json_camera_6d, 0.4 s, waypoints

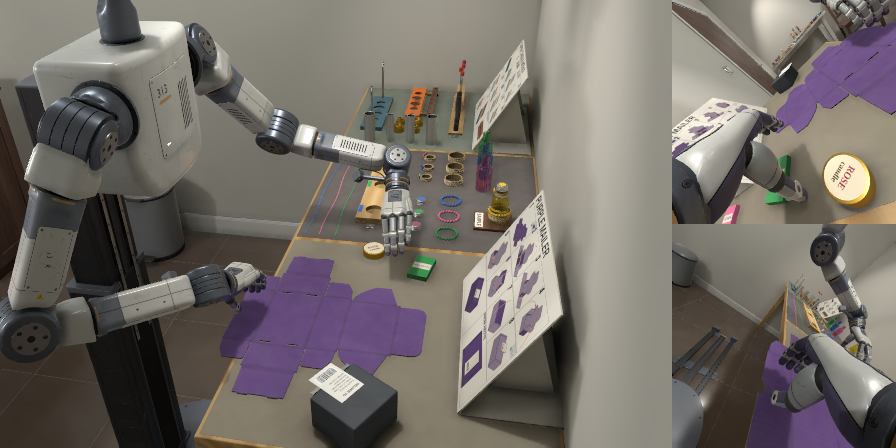R -214 168 1456, 13 65 75, 28 -75 60, 40, tips 15 19 125, 21 74 126, 4 74 125, -12 75 122, -27 77 109. L 141 53 1577, 9 98 17, 19 -19 96, 96, tips 15 12 123, 21 -106 124, 4 -106 125, -13 -107 122, -28 -104 102. Base. Camera 1765, -3 -85 -53
{"right": {"position": [-0.214, 0.168, 1.456], "rotation": [-0.952, -0.129, 0.277, 0.276, -0.749, 0.602], "gripper": 0.040, "thumb": [0.015, 0.019, 0.125], "index": [0.021, 0.074, 0.126], "middle": [0.004, 0.074, 0.125], "ring": [-0.012, 0.075, 0.122], "little": [-0.027, 0.077, 0.109]}, "left": {"position": [0.141, 0.053, 1.577], "rotation": [-0.977, 0.058, 0.206, 0.193, -0.188, 0.963], "gripper": 0.096, "thumb": [0.015, 0.012, 0.123], "index": [0.021, -0.106, 0.124], "middle": [0.004, -0.106, 0.125], "ring": [-0.013, -0.107, 0.122], "little": [-0.028, -0.104, 0.102]}, "base": [0.000, 0.000, 0.000]}

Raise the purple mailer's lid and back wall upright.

{"right": {"position": [-0.214, 0.188, 1.463], "rotation": [-0.953, -0.129, 0.275, 0.275, -0.751, 0.601], "gripper": 0.040, "thumb": [0.015, 0.020, 0.125], "index": [0.021, 0.074, 0.126], "middle": [0.004, 0.074, 0.125], "ring": [-0.012, 0.075, 0.122], "little": [-0.027, 0.076, 0.109]}, "left": {"position": [0.160, 0.050, 1.585], "rotation": [-0.975, 0.068, 0.213, 0.197, -0.188, 0.962], "gripper": 0.096, "thumb": [0.016, 0.013, 0.123], "index": [0.021, -0.106, 0.124], "middle": [0.004, -0.106, 0.125], "ring": [-0.013, -0.107, 0.122], "little": [-0.028, -0.104, 0.102]}, "base": [0.000, 0.000, 0.000]}
